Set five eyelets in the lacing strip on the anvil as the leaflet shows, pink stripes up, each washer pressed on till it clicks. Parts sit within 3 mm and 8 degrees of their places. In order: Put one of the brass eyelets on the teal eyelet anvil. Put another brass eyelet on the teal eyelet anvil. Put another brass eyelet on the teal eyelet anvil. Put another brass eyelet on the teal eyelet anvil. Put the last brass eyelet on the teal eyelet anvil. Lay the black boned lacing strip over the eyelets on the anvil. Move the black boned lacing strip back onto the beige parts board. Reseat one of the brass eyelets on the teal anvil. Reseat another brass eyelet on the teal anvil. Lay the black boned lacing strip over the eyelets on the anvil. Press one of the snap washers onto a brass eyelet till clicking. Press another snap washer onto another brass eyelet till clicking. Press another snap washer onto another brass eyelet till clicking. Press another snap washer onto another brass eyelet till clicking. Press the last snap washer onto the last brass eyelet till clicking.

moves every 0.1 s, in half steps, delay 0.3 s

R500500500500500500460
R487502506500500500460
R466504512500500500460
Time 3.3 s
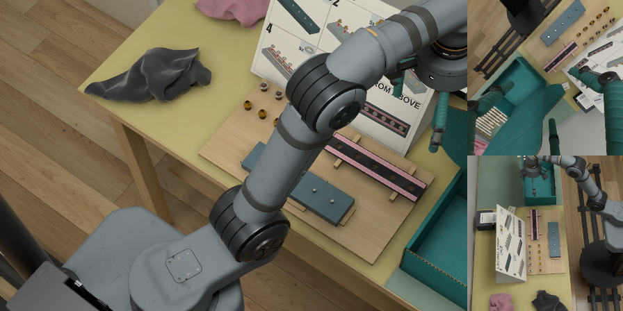C560 R564790434499600500420499560128e515724403

R439506524500500500460
R413508535500500500460
R403518544500496500460
R406532549500492500460
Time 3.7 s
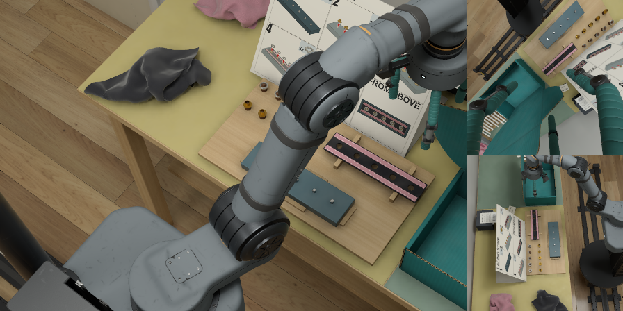C560 R557791437499600500420499561108e509721403

R416550553500484500460
R431566556500476500460
R439576557500472500460
R442578558501472502466
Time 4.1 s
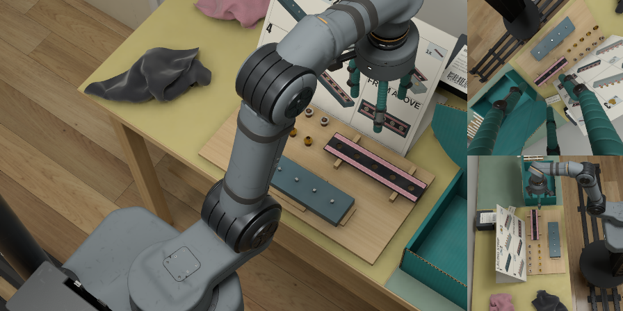C560 R535799448500600500416500554067e496718405

R445580559501470502500
R445580559500470500500
R447578558502472499500
R448574555502472499500
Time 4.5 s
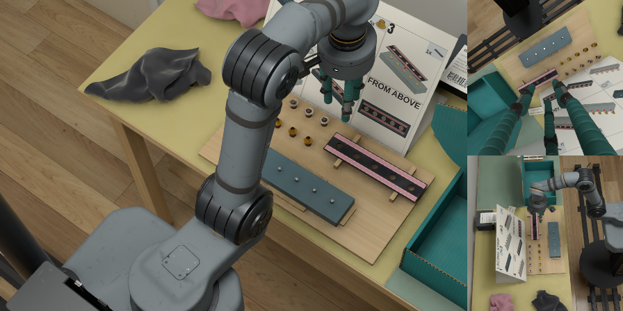C560 R523817460500600499406500534031e493719414

R458560544502476499500
R472542532502484499500
R486522517503492501500
R496508506
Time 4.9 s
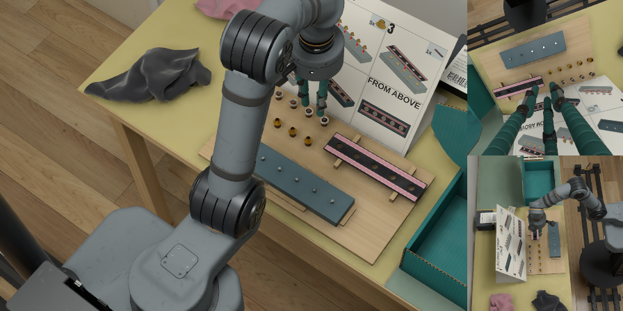C560 R513830470500600499402501518029e491724426

R500502500
hold
hold
R500504500
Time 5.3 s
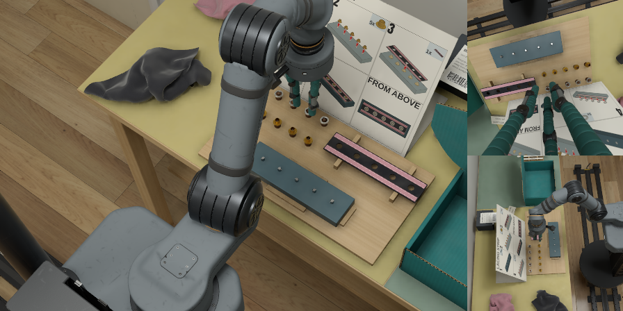C560 R511833472500600500401500514029e491725429

R500516500e500516500
R500530500e499532498
R500544500e500542500
R501552502e502544506
R500550500e502544504
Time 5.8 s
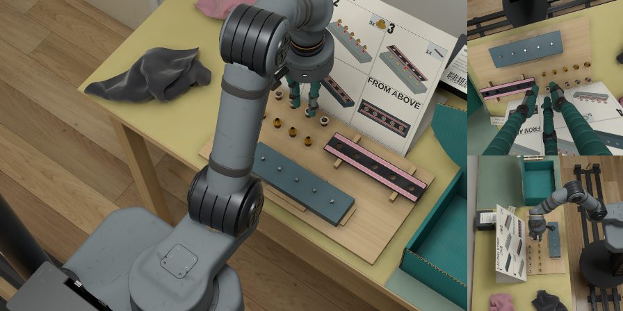C560 R511836472500600500401500514029e491728429

R500544500e500542500
R500538500e499540498
R500536500e499540498
R500540500e499540498
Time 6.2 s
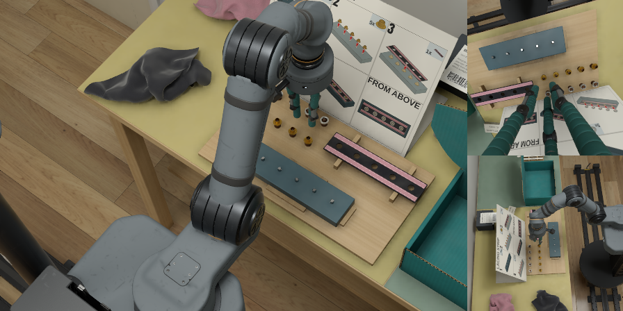C560 R511846472500600500401500514029e491738429

R500542500e500542500
R500540500e499540498
R500530500e498538494
R500516500e498526494
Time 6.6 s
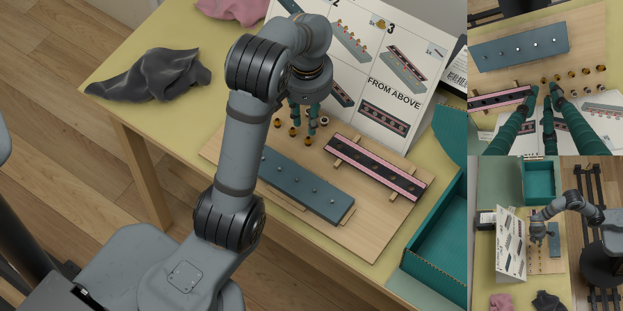C560 R511855472500600500401500514029e491746429

hold
hold
hold
hold
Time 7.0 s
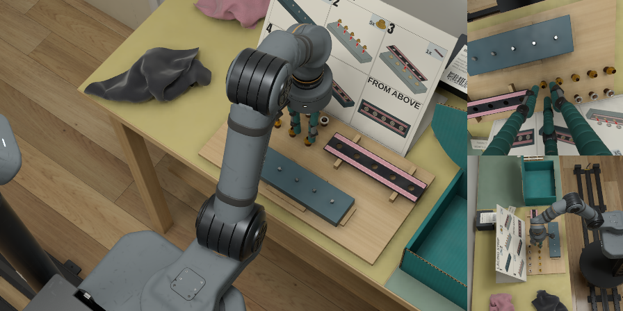C560 R511860472500600500401500514029e491752428

R499504498500500500494
R500512496
R501522491
R501526493
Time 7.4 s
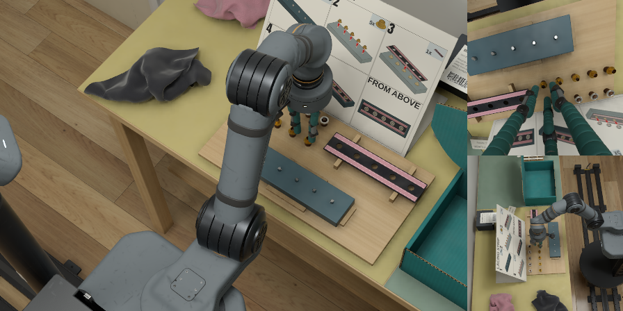C560 R511860472500600500401500514029e491752428

R501524497
R500516500
hold
hold
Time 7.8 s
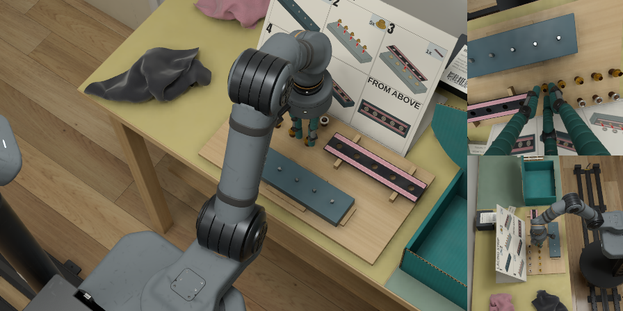C560 R511865471500600500401500514023e492753430

R500498500500500500484
R500500500
hold
hold
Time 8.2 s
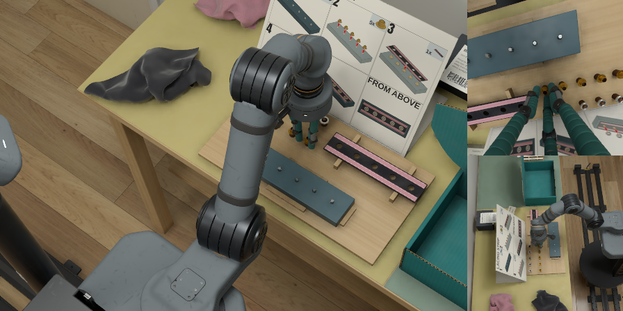C560 R511866471500600500401500514021e492753430

hold
hold
hold
hold
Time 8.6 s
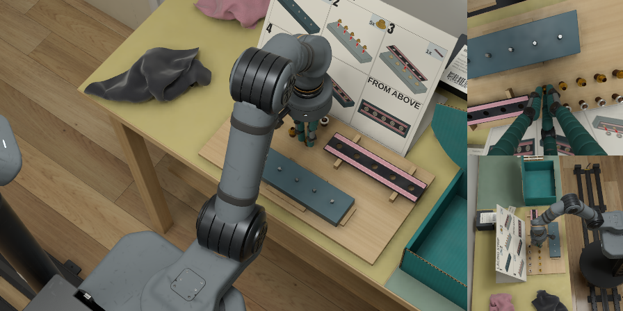C560 R511866471500600500401500514011e492753430

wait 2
R500492500
R502484499
R502474490
R507470475
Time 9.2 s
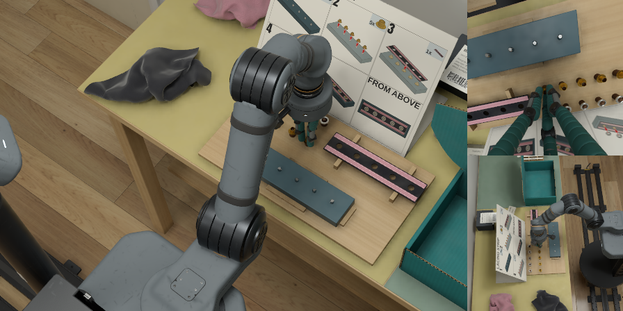C560 R511866471500600500401500514011e492753430

R514476446
R522488414
R526496398
R526500393498498501500
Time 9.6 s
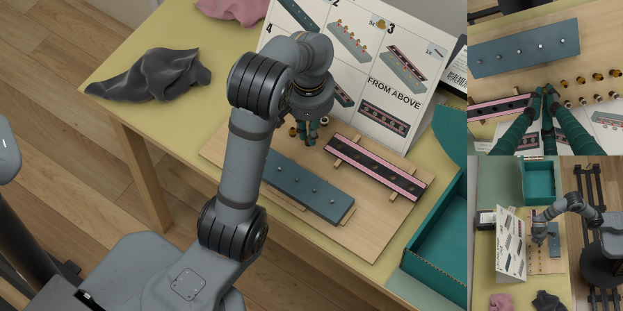C560 R513860465500600500401500514011e491750423

R527500397
R526502404
R518504425
R511506450
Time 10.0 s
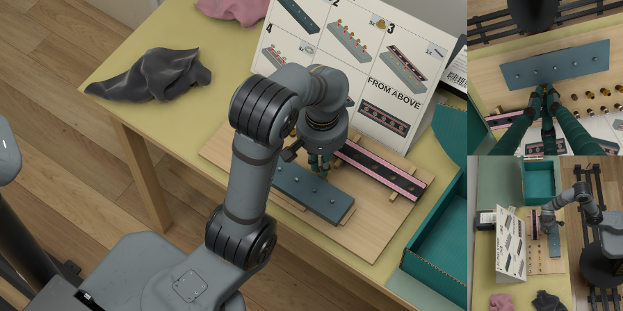C560 R520859440500600501401500513011e493745407

R506506478
R502506495
hold
hold
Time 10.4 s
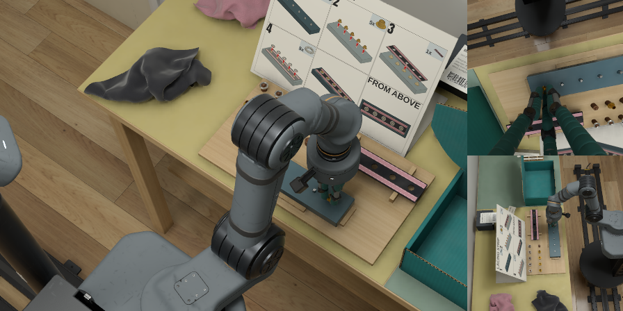C560 R522860431500600501401500513011e494744400

hold
R500508500
R503514501
R503516501
R500514500500500500515
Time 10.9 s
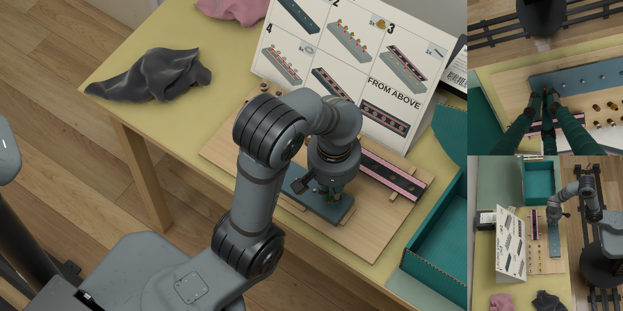C560 R522861431500600500401500513011e495744401

hold
R500504500
hold
hold
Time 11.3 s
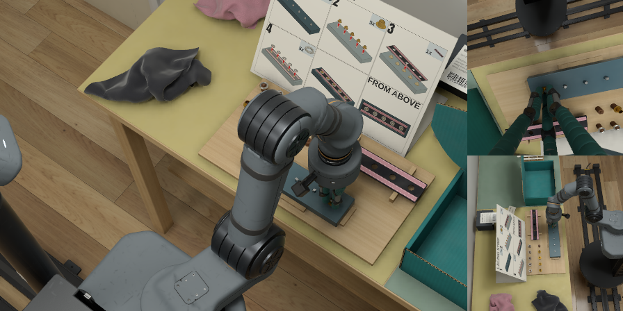C560 R522864431500600500401500513016e497745403

hold
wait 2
R498484510
R491472524500500500503
R478478551
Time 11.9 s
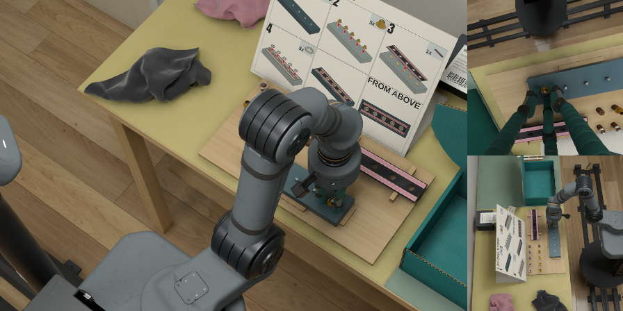C560 R522865431500600500401500513026e497745403

R468492577
R462500595
R461500597
R461500597
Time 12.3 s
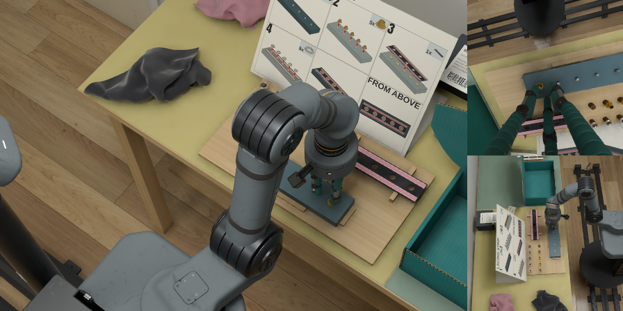C560 R519860439500600500401500513029e493745408

R461500597
R462500595
R466500587
R474506566
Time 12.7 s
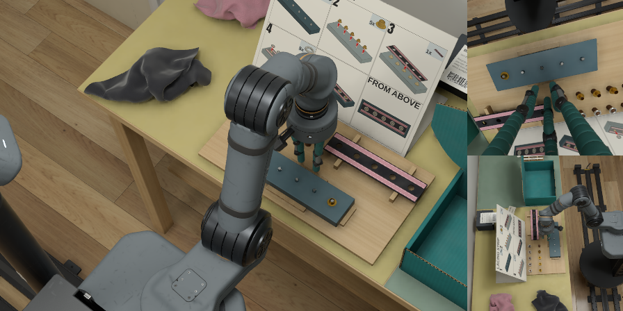C560 R510860459500600499401500514029e489749422

R483510542
R493508518
R500504504
hold
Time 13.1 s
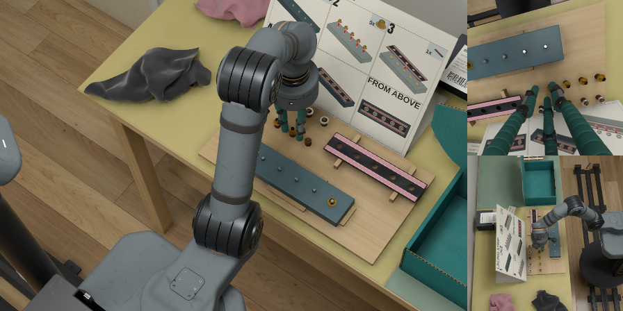C560 R503862477500600499401500513029e486753433

hold
hold
R500510500502500499493
R499518498
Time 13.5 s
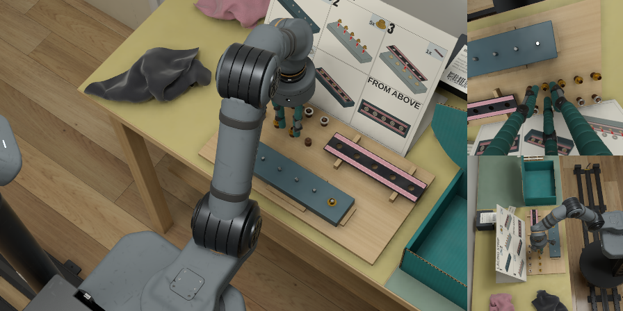C560 R503862477500600500401500513029e486753433

R499520498
R500516500
hold
R500502500
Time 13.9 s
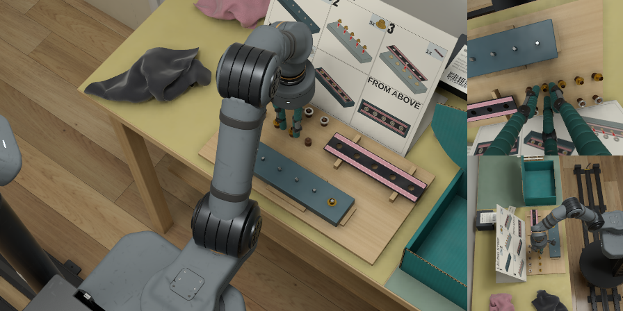C560 R503865477500600500401500513022e487754434

R500500500500500500485
hold
hold
hold
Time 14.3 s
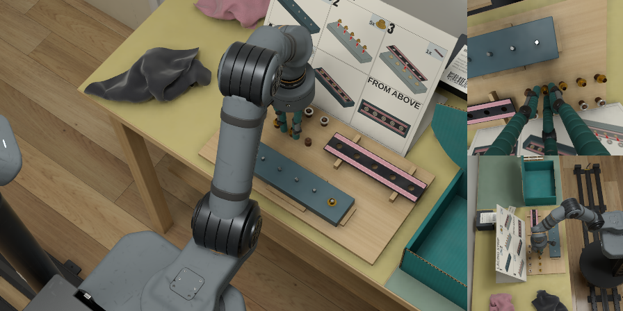C560 R503866477500600500401500513022e487754434

hold
hold
hold
hold
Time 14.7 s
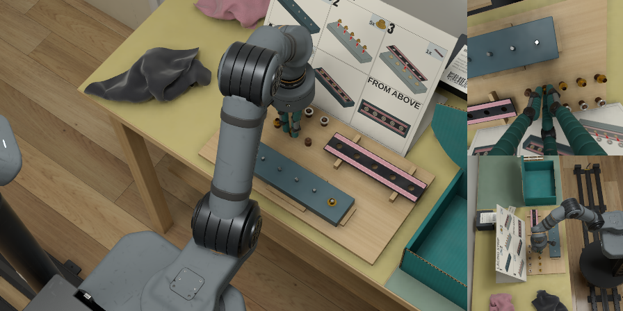C560 R503866477500600500401500513012e487754434

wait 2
R500494500
R501484497
R504472489
R507468475
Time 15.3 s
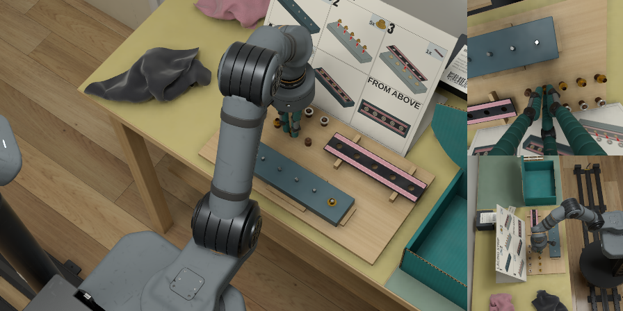C560 R503866477500600500401500513011e487754434

R513478444
R521490417
R524496400
R525498396
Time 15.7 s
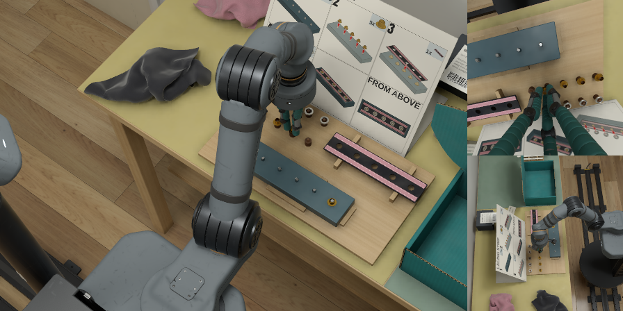C560 R504861473500600501401500513011e487750427

R524500398
R524502405
R518504425
R512508451
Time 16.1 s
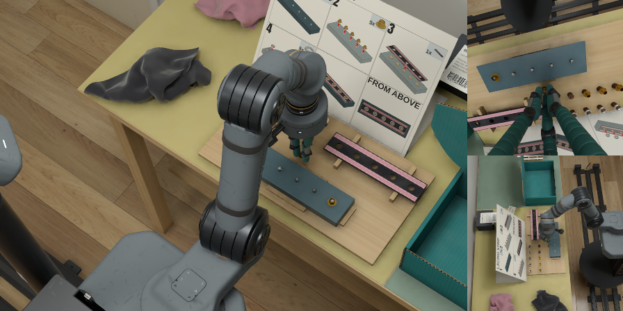C560 R510860449500600502401500513011e489745411

R506508478
hold
R500502500
hold
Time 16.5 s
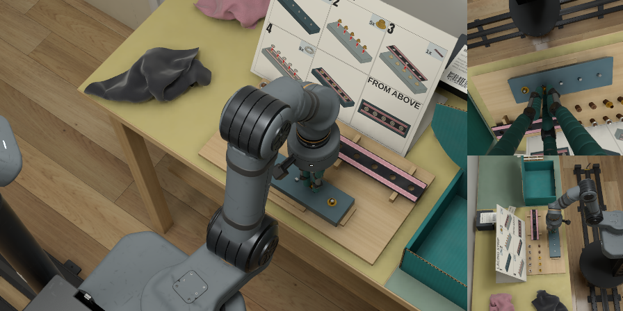C560 R513861438500600501401500513011e490744404

hold
hold
R500506500
R500512500
R500514500
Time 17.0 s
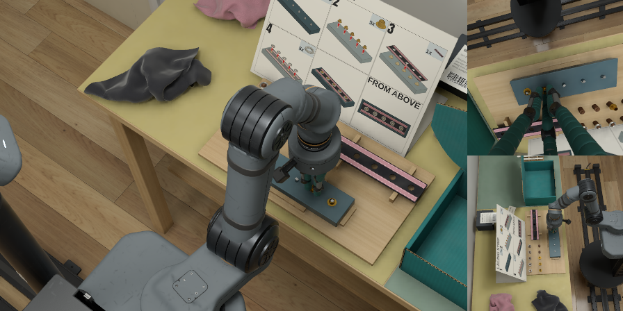C560 R513861438500600500401500513011e490744405

R500512500500498500515
R500508500
R500504500500500500500
hold
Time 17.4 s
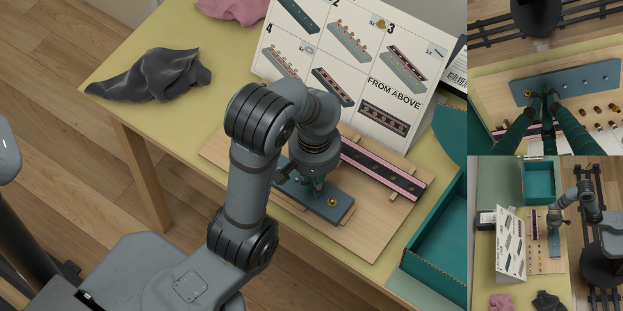C560 R513864438500600500401500513015e491744407

hold
hold
R495486509
R490474522
R480478550500500500503
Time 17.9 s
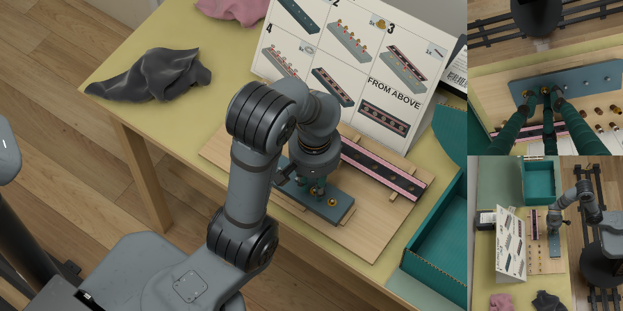C560 R513864438500600500401500513026e492745407

R470490578500500500503
R464498594500500500503
R461500597
R461500597
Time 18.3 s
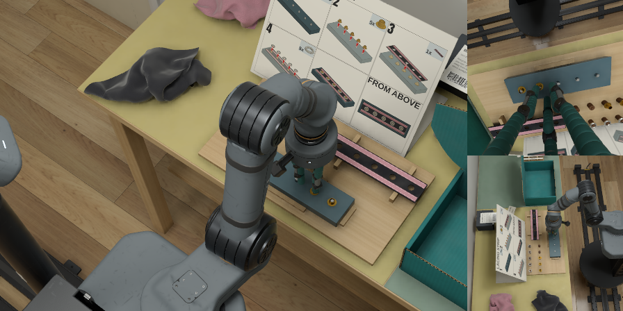C560 R510860445500600500401500513028e488745411

R463500596
R464500594
R467502586
R475506563
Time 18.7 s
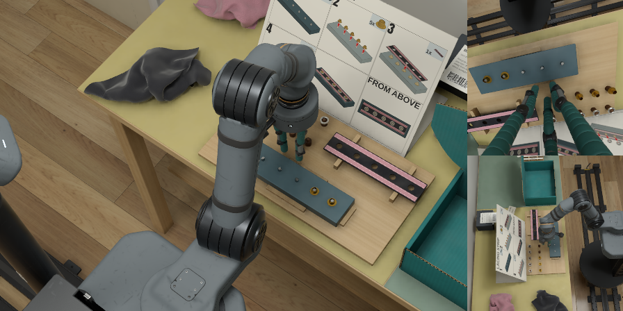C560 R502860466500600500401500513029e484749426

R484510539
R495510518
hold
R500502500
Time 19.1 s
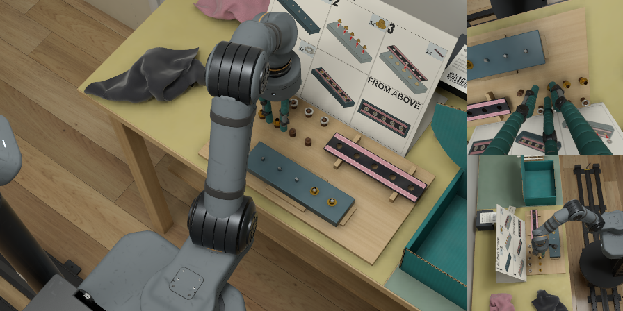C560 R495862483500600499401500513029e482754436

hold
hold
R500508500500500500493
R500516500
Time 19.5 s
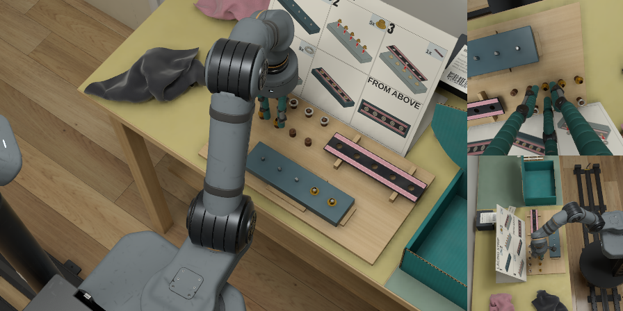C560 R495862483500600500401500513029e482754437

R500520500
R500516500
R501508502
hold
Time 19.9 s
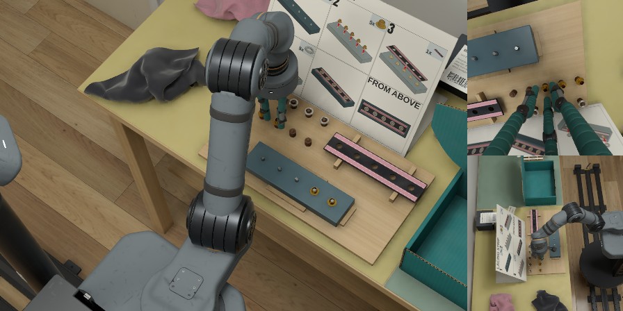C560 R495865483500600500401500513022e482755438

hold
R500500500500500500485
hold
hold
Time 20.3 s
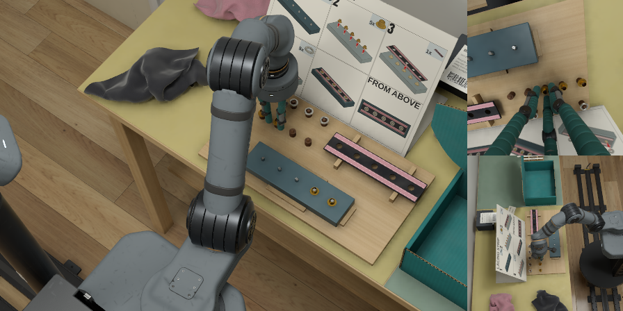C560 R495866483500600500401500513022e482755439

hold
hold
hold
hold
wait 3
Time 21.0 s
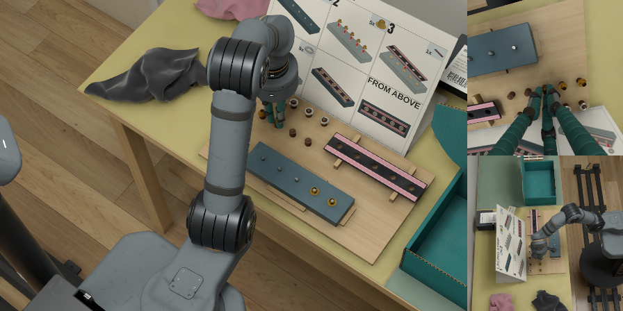C560 R495866483500600500401500513012e482755439

R500500500500500500492
hold
hold
hold
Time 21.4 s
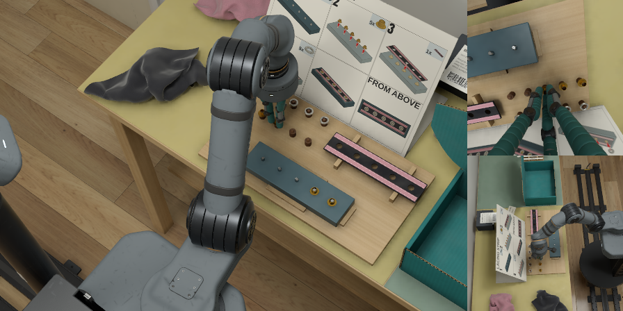C560 R495866483500600500401500513011e482755439

hold
R500494500
R499484498
R502474490
R505468476
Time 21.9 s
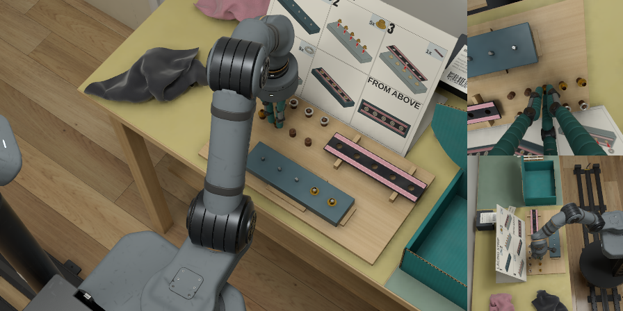C560 R495866483500600500401500513011e482755439

R511476445
R519488418
R524498400
R525500396
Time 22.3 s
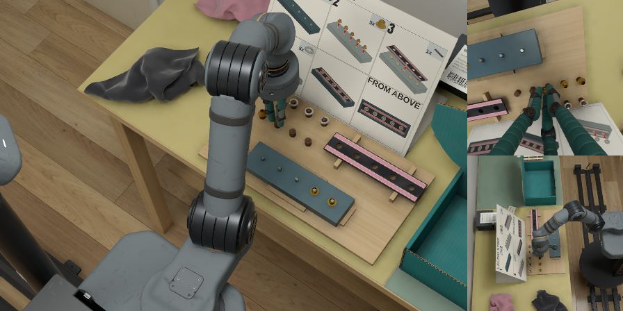C560 R497860475501600501401500513011e482751432

R524500398
R522500405
R517504427
R511508454
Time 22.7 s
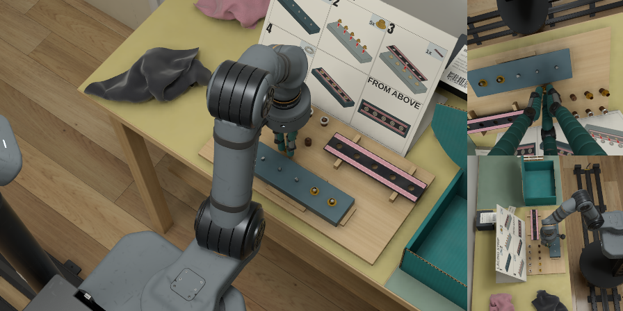C560 R502860454500600501401500513011e484745416

R506508478
hold
R500502500
hold
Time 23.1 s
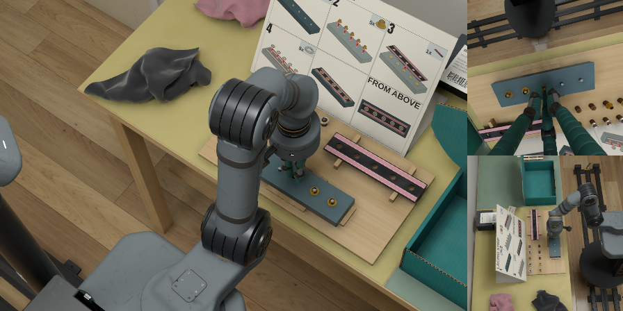C560 R504861445500600501401500513011e485744409

hold
R500500500
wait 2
R500506500
R500512500
R500516500
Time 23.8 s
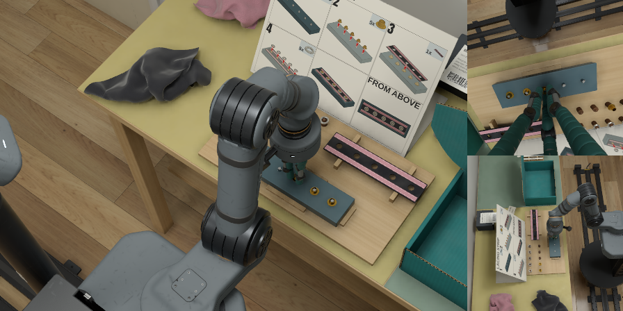C560 R504861445500600500401500513011e485744409

R500514500500500500515
hold
R500502500
hold
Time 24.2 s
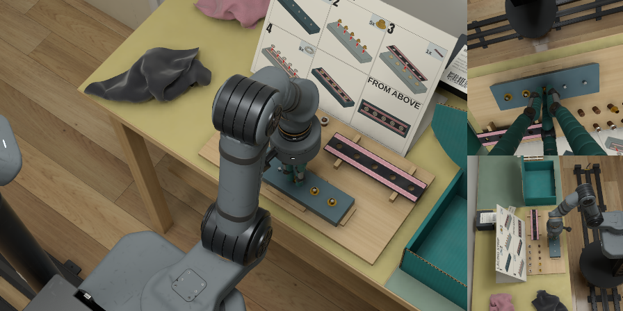C560 R504864445500600500401500513012e487745411

hold
hold
R497486508
R492474521
R480478550500500500503
